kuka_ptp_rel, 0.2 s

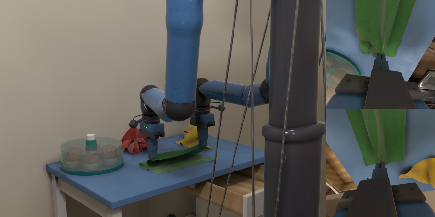R joints -12 4 89 0 -94 -78, 453 -138 879, -1 -1 -100, 100 0 -1, 2. L joints -17 5 88 0 -93 -73, 452 100 879, 0 0 -100, -100 0 0, 2. Torso joints 818. Base. Camera -984 1012 1401, 81 -55 -20, -56 -83 -3

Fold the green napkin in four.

R: PTP_REL {A1 -0.27, A2 -1.50, A3 -1.03, A4 0.01, A5 2.51, A6 0.29}
R: GRIP(0.0)
L: PTP_REL {A1 -0.58, A2 -1.40, A3 -0.94, A4 0.01, A5 2.31, A6 0.58}
L: GRIP(3.3)
